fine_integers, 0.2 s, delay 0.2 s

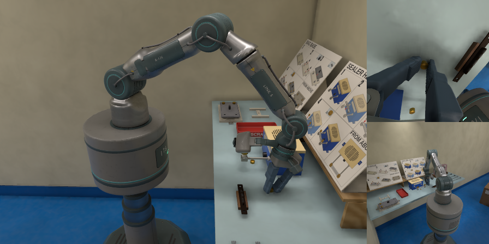R 592 -151 12, -23 -8 -97, -91 -33 24, 16. Base. Camera 527 -956 644, -24 87 -43, 97 25 -5
59188,-15135,1168,24011,-16944,-2084,1605,0,0,0

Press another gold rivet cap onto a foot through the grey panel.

58352,-15489,4560,24218,-16603,-2113,1028,0,-20,1
